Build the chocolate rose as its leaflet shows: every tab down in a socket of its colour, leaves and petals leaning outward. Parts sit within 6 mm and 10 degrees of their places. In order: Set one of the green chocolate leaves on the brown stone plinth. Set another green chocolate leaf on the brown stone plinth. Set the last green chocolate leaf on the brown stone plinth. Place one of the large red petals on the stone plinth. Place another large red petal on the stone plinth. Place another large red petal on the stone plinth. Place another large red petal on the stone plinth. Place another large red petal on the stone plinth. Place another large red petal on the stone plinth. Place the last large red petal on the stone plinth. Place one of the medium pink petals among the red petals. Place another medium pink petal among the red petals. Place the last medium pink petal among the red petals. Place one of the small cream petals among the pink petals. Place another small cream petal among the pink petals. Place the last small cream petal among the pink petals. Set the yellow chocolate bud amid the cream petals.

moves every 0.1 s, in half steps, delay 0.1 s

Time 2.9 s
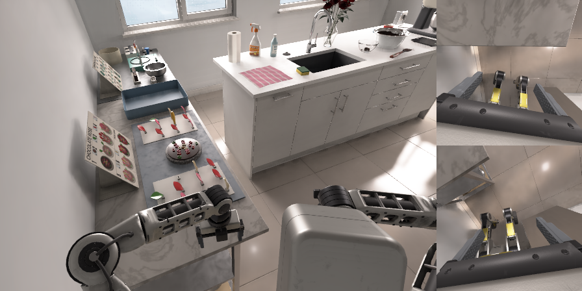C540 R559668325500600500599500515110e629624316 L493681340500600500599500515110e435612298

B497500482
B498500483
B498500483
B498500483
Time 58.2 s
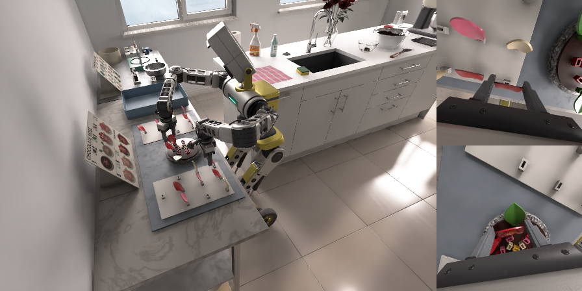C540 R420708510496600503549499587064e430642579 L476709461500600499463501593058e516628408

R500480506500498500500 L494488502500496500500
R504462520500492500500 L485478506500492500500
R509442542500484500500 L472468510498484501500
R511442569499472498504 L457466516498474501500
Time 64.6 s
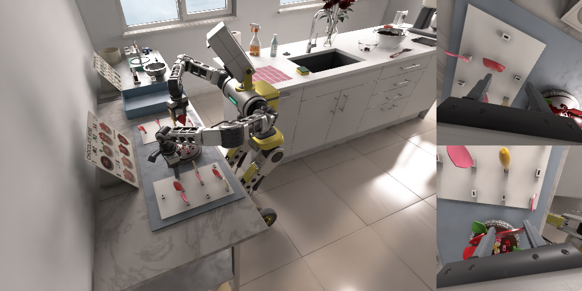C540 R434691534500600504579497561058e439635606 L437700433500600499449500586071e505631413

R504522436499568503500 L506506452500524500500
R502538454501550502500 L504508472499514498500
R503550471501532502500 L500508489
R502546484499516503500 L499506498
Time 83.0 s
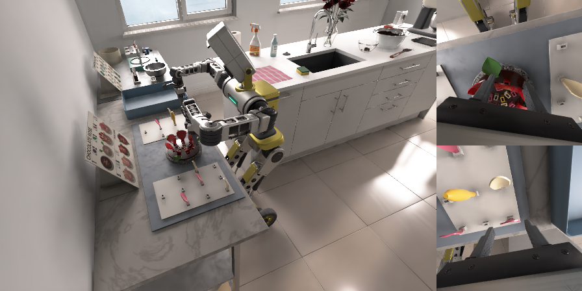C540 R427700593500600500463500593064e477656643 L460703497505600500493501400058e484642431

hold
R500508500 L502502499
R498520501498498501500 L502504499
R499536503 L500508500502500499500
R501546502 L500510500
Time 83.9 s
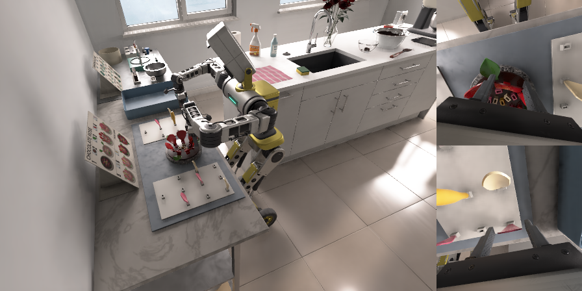C540 R427710593500600499462501593064e479657643 L460706497506600501493502400058e484644430

R500500500
hold
R500500500501500502483
hold
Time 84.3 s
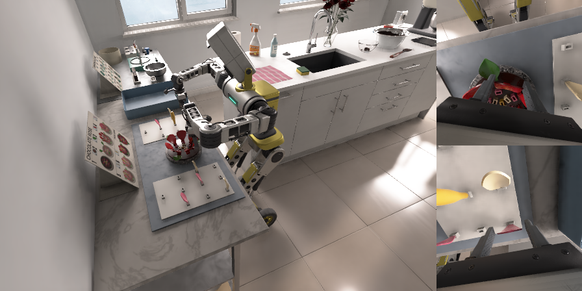C540 R427710593500600499462501593064e479657643 L460707497506600501493502400058e484644430

hold
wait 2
R500494500500500500496
R500488500
R500482500
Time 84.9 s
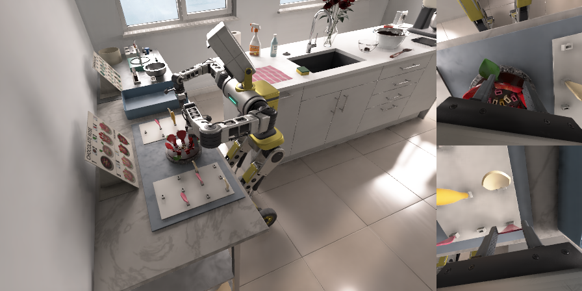C540 R427710593499600500462500593050e479657643 L460707497506600501493502400058e484644430

R499480498
R499484498
R498490501
hold
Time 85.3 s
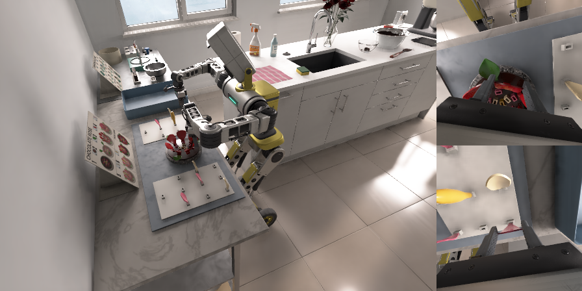C540 R427706593499600500462500593050e479657643 L460707497506600501493502400058e484644430

R500498500
hold
hold
L500500500500500500510
L500500500500500500506
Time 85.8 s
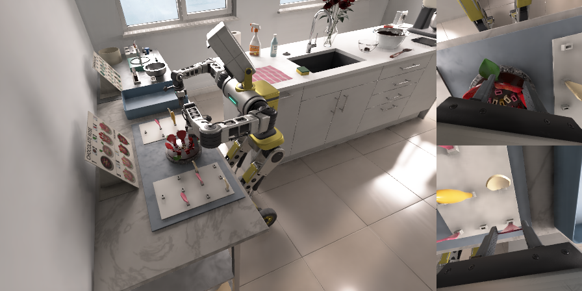C540 R427705593499600500462500593050e479657643 L460707497506600501493502400060e484644430

L500498500
R501492497500504500500 L498488496500496500500
R503480492499510498500 L499476492498490501500
R505458481499518498500 L498466479498478501500
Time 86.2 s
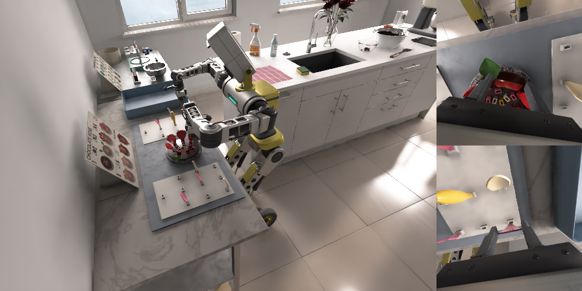C540 R427704592499600500464500593050e478657643 L460706497506600501496501400068e485644430

R507440471502528499500 L497460467498464501500
R511436459502542499500 L495472450498446501500e530476468
R515442446499554498500 L494488440496432500500e536482461
R517460437499562498500 L493498431496424500500e538492461
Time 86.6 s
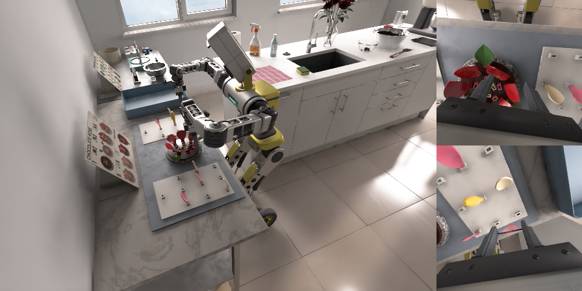C540 R429692585500600500489500599050e473654641 L459699489504600501527500404064e489639425

R519480431502568499500 L494500427496420500500e541494459
R520494429502572499500 L493500425496416500500e544494460
R521500431499574498500e457466468 L493500425496416500500e544494465
R521500431499574498500 L493500425496416502500e543496467
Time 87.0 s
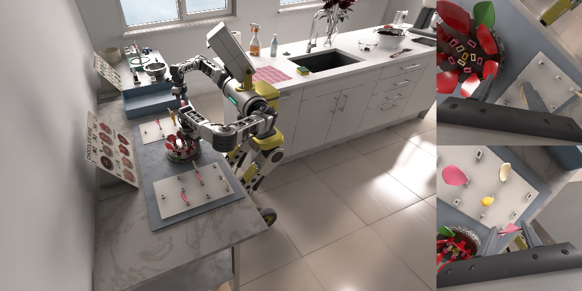C540 R433688570501600501538499592050e463648635 L457699473504600501578497437064e498638416

R518498430500574500500 L493500425496416502500e542498470
R520502429502574499500 L493500425498416501500e542500472
R521502431502574499500 L493500425498416501500e538496478
R521500431500572500500 L493500425496416500500
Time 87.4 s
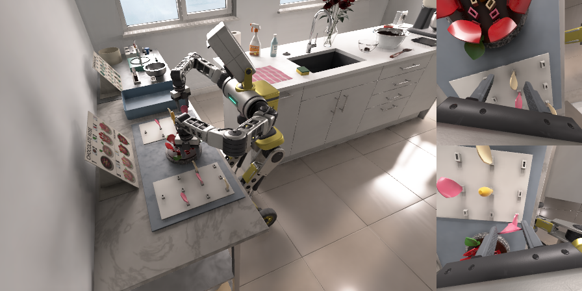C540 R437688555502600501581498559050e453639626 L456699457503600501600497495064e507637409

R518500430500572500500 L493500425496418500500
R518500430502574499500 L491500426498418501500
R520498429502574499500 L491500426498416501500
R520498429500574500500e476464432 L493500425498416501500e526500489
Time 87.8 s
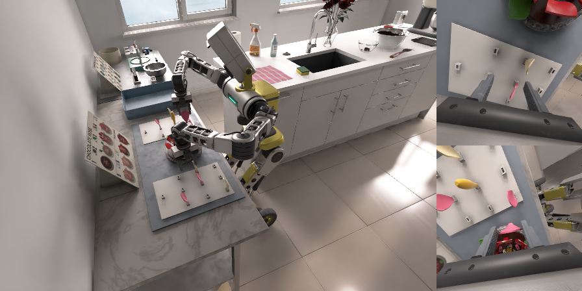C540 R441688540503600502600497509050e444633613 L454699441502600501584498554064e514638405

R518500430500572500500e480462430 L493500425496416502500e525498492
R518500430502572499500 L493500425496416502500e520500492
R520500429502574499500 L493502425498416501500e517502493
R521500431503574501500 L493502425498418501500e513502495
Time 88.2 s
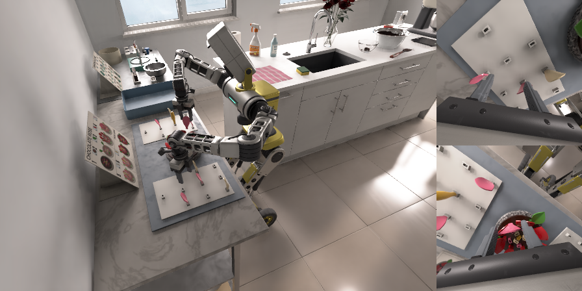C540 R445688524504600501590497456050e439625597 L452699424501600500536500593064e519638403

R520500433503570501500 L492498430498420501500e509502496
R518506439502564499500 L494500438498430501500e506502498
R514516444502558499500 L495502446501440502500e504502498
R512528456502546499500 L497506460501456502500
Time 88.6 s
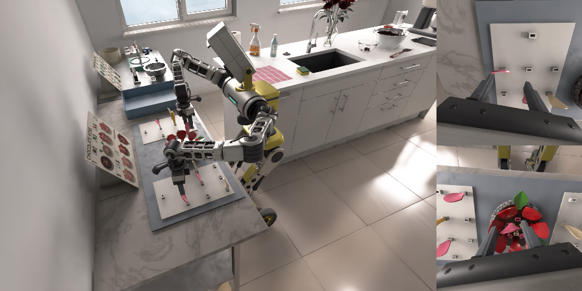C540 R449689510504600501558499418050e437619581 L450699410501600500481500598064e521638402

R509540468502532499500 L498510475498472501500
R506544482500520500500 L500514489498488501500
R502538490500510500500 L498512496500496500500
R501526497500504500500 L500508500
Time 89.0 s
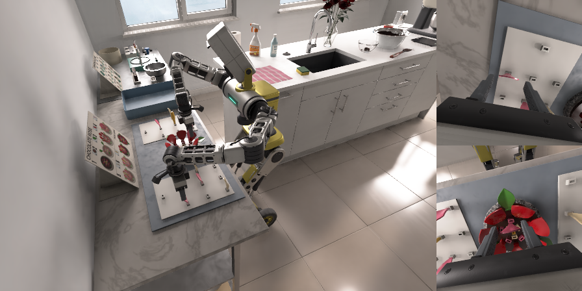C540 R451697504505600502538499408050e437620572 L450701405500600500463500593064e522639402

R499514498
hold
hold
hold
R500502500 L500506500
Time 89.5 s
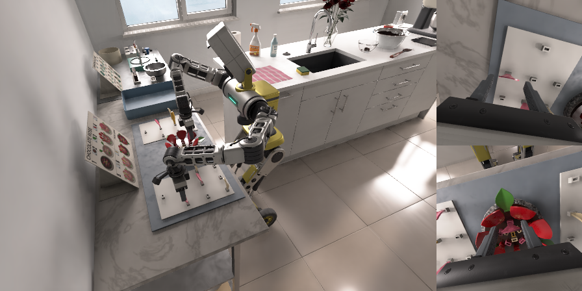C540 R451700504505600502538499407050e436622570 L450702405500600500463500593064e521640402

R500506500501500502500 L500514500
R500508500 L500528500
R500510500 L500536500
R500514500 L500532500
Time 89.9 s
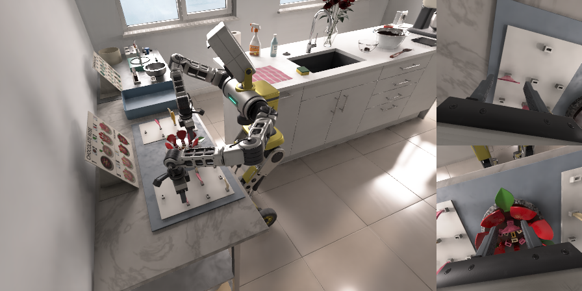C540 R451701504504600502538500407050e436622570 L450706405500600500463500593064e521641402

R500514500 L498520501
R500512500
R500510500 L500502500
hold
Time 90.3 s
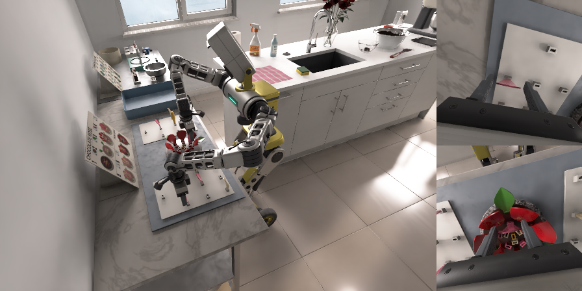C540 R451704504505600502538500407050e435623569 L450710405500600500463500593064e521643401

hold
L500500500500500500483
hold
hold
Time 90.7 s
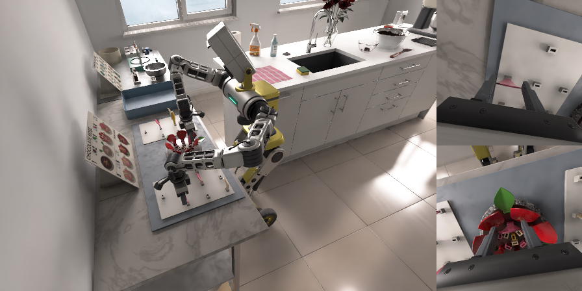C540 R451704504505600502538500407050e435624569 L450710405500600500463500593050e521643401

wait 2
L500494500500500500495
L500488500
L500482500
L499478498
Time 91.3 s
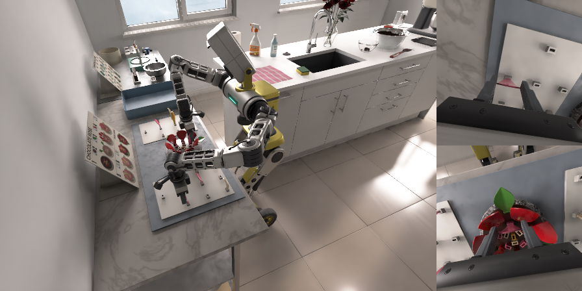C540 R451704504504600502538500407050e435624569 L450709405500600500463500593049e521643401

L497482499
L498490501
hold
hold
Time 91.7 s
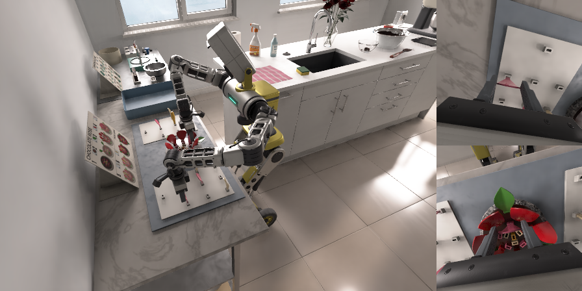C540 R451704504504600502538500407050e435624569 L449705405500600500463500593049e521642402

hold
R500500500500500500510
R500500500500500500505
hold
hold
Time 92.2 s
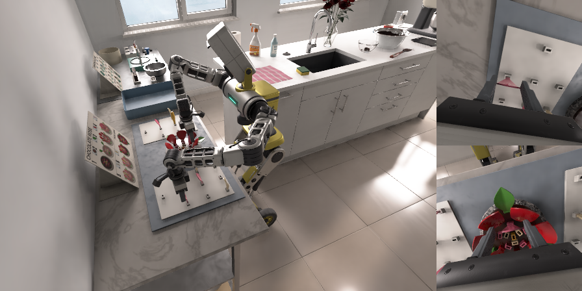C540 R451704504504600502538500407055e435624569 L449705405500600500463500593049e521642402

R498494501500498500500 L501496502500498500500
R495482504500494500500 L500490506500496500500
R489468509498482501500 L500476515500490500500
R479460517497468499500 L498458527500484500500e496474506
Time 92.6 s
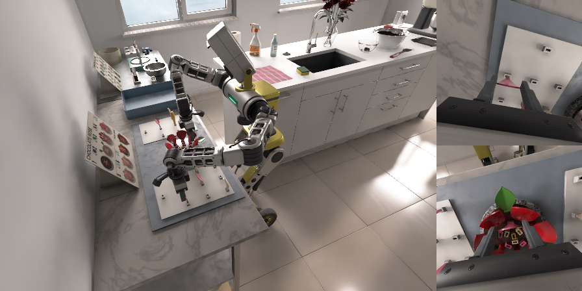C540 R450703504504600502539500408055e435623570 L449704406500600500461500592049e521641402

R467466529497450499503 L498444542499474498500
R454480536497434499500 L497436555499464498500
R447496544497422499504 L497440571498454501500
R442500548496416502500e498524557 L495450582498446501500
